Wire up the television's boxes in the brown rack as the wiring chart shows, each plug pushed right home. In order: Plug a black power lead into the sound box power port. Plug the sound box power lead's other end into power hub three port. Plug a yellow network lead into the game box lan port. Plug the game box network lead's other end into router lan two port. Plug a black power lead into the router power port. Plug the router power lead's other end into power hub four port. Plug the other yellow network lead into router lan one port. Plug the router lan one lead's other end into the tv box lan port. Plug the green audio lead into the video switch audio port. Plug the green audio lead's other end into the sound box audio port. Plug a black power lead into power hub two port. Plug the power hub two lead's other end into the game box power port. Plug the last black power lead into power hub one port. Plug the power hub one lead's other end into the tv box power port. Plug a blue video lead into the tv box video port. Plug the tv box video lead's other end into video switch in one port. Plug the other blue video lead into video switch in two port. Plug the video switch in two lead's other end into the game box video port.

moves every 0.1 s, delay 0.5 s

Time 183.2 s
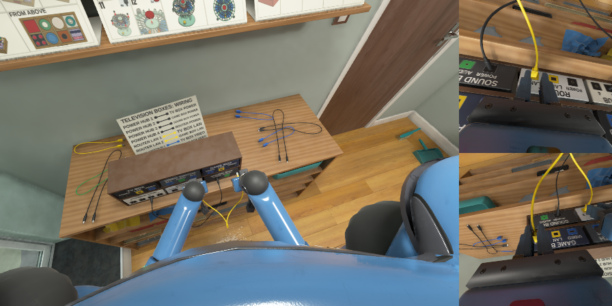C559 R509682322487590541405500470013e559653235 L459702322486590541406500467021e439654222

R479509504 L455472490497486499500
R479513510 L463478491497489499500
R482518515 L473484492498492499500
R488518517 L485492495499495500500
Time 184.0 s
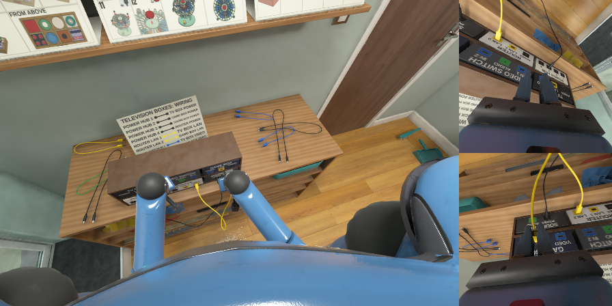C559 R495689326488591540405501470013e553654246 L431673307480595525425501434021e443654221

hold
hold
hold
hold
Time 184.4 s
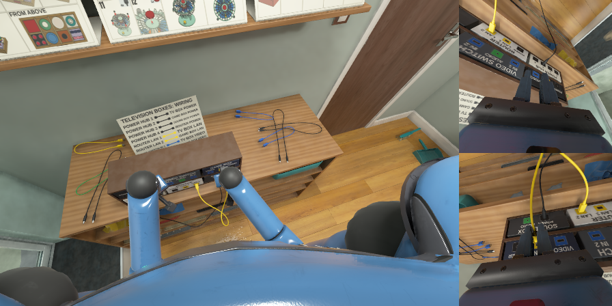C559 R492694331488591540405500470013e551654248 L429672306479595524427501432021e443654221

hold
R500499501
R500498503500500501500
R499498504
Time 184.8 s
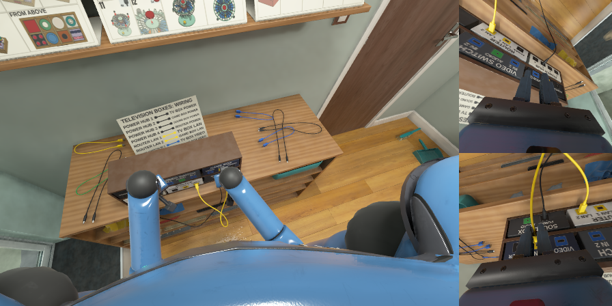C559 R492694331488591540405500470013e551654248 L429672306479595524427501432021e443654222

R498499505
R498500505
R498500506
R498499506501500500500
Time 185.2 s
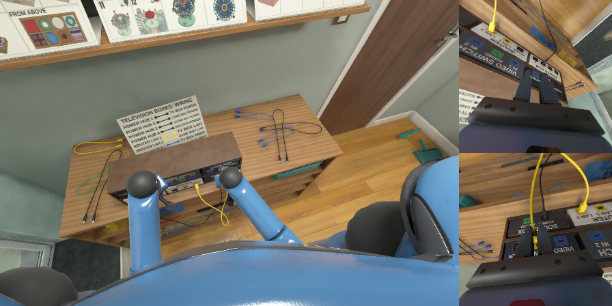C559 R492694332488591540405500470013e550654248 L429672306479595524427500432021e443654222

R498499507
R498499507
R498499508
hold
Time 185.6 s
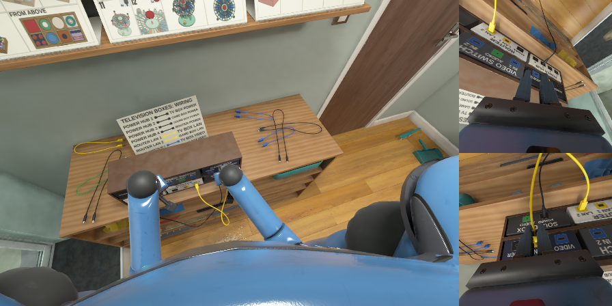C559 R491694333487591539405500470013e549654250 L429672306479595524427501432021e443654222

R498499506
hold
hold
R500499502501500500514
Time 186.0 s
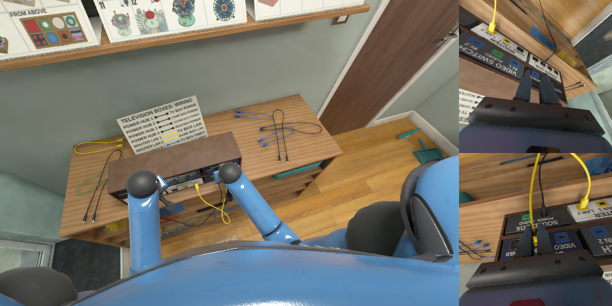C559 R491694335487591539405500469013e548654252 L428672306479595524427501432021e443654222

R501499500501500500512
R501499499
hold
R501499498
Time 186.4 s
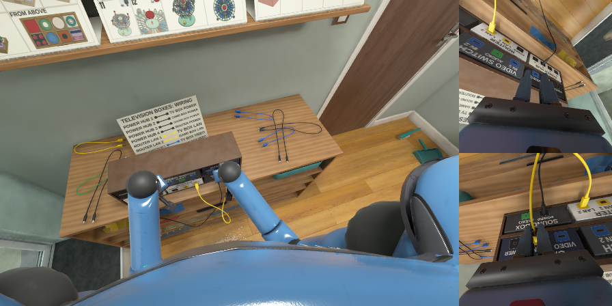C559 R491694336487591539405500470013e548654252 L428672306479595524427501432021e443654222

R501499497 L500499499500499500500
R501494496 L499498500501495498500
R501488495 L497496502503489495500
R502481490500498500500 L494493503505483493500
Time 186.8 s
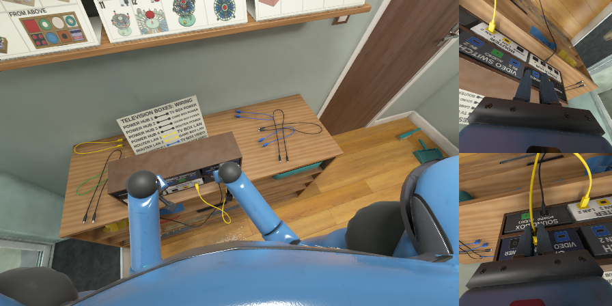C559 R491694335487591540405500470023e548654251 L429672306479595523427500432021e443654222

R503473485500495499496 L493492503506478492500
R503463481500487496500 L492492504506478490500
R502457480500478494500 L492492507506480489500
R499465486501473492500 L497495515505484491500
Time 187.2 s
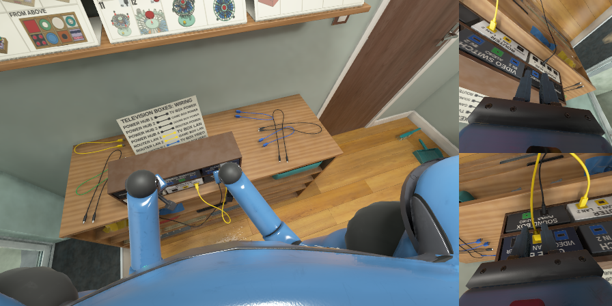C559 R491691334487591540405500470025e549654250 L428671307480595524433505426021e443654223

R497476493503471490500 L504498523504488493500
R495485498504471488500 L510500529504491495500
R494491500504472488500 L514500532503493495500
R493494502504472488500 L518500533503494495500
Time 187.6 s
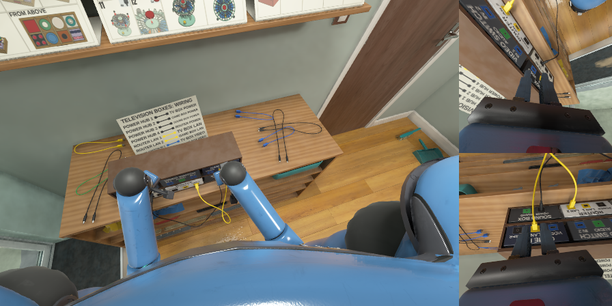C559 R493676326484591538413505452021e550654249 L424668309486595527461520410021e444654226

R493496503505473488500 L521499533503494496500
R493497502505476489500 L521498530502494496500
R494497502504479491500 L519498526502495496500
R496498502503484493500 L516498520502497497500
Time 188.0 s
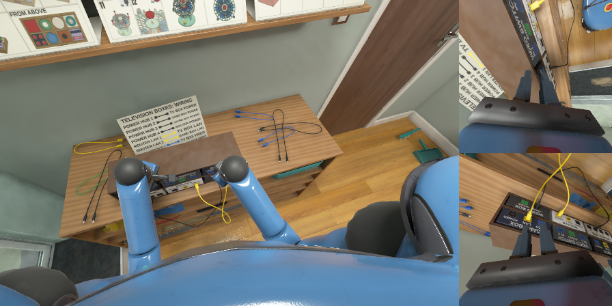C559 R491668324483592535443520420021e547654252 L428667320491595530477528407021e442654235

R497499502502488495500 L512498514501498498500
L507499507
R499499500
R500499499500500500500
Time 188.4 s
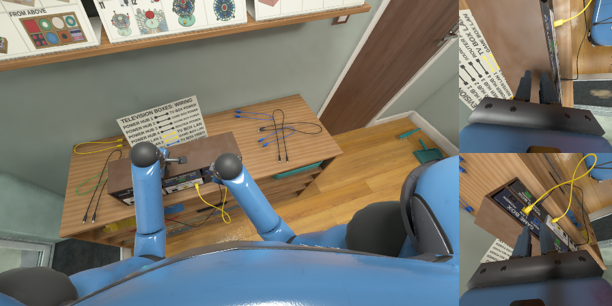C559 R488667325485592536480533408021e544654255 L437667334493594533488532406021e442653246

hold
R500500500
B502504507
R500500500 B506511519
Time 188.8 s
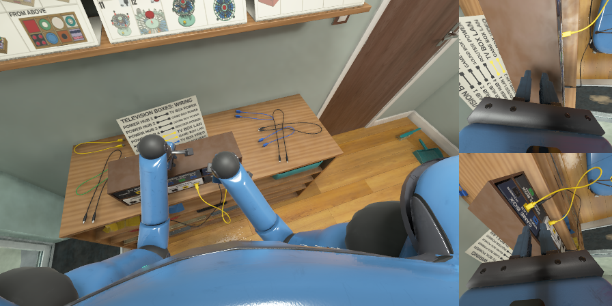C559 R487667326486592536492535407021e543654256 L440667338494594533490533406021e443653250

B510519531
B513526542
B516532553
B519537562
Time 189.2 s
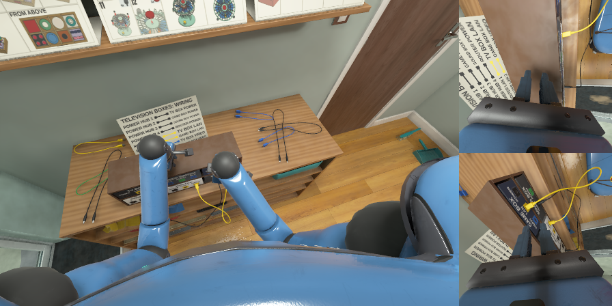C559 R486666326485592536492535407021e542654256 L440667338494594533490533406021e442653250

B520541569
B521544573
B521545575
B521544574
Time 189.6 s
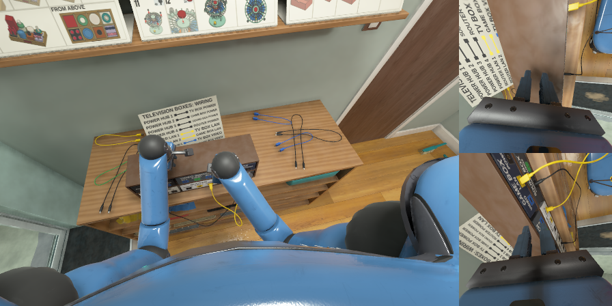C559 R487667326485592536492535407021e543654256 L440667338494594533490533406021e442653249

B520543571
B519539565
B517534558
B514528548
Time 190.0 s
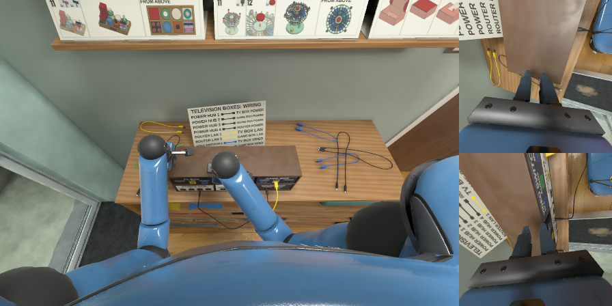C559 R487667326486592536492535407021e543654256 L440667337494594533490533406021e443653249

B511522537
B507514524
B504506511
hold
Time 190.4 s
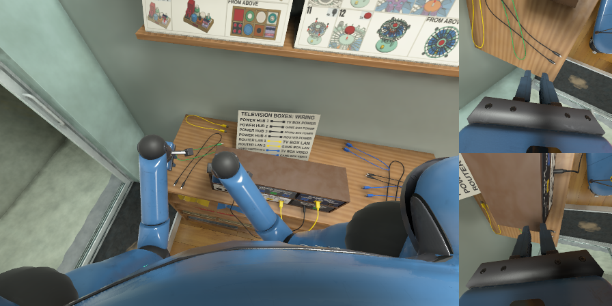C559 R487667326486592536492535407021e544654256 L441667337495594533490533406021e444653249

hold
hold
hold
hold
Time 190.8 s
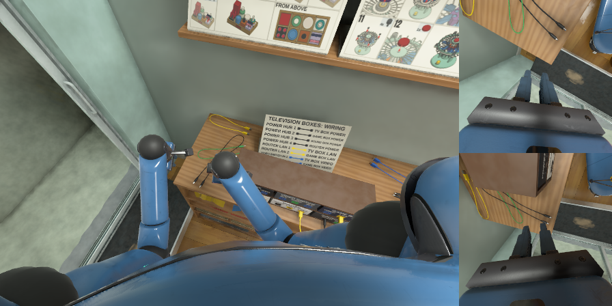C559 R487667326486592536492535407021e544654256 L441667338495594533490533406021e444653249

hold
hold
hold
R497505502499495498500 L498501500500497499500
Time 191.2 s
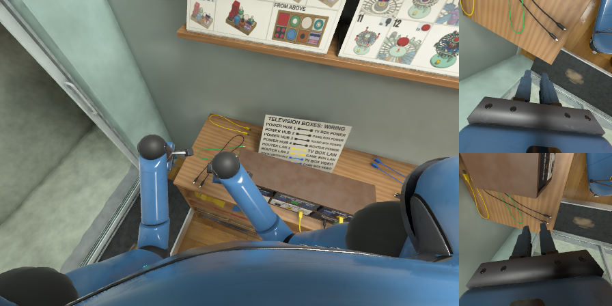C559 R487666326486592536492535407021e542654256 L440667338494594533490533406021e442653250

R492511505497489497500 L493502501499493498500
R487516507495483495500 L488504502499490497500
R484520509494478494500 L485505502499488496500
R482523510493474495500 L484505502498485495500
